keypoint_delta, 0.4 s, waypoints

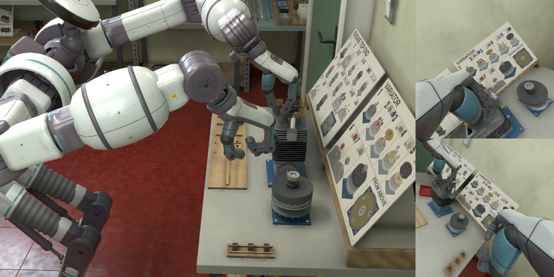R 86 610 984, 0 100 0, 96 0 29, 9, tips 24 37 133, 26 79 135, 9 54 93. L 201 655 1329, 5 100 0, -98 5 20, 1, tips 24 -46 152, 34 -68 154, 8 -68 153. Base. Camera 896, -1 49 87, 100 1 0

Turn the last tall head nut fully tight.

R500499499498500500506500503t500500500i500500500m500500500 L502500504506500500494500492t500480493i497510496m500508496 B500500500
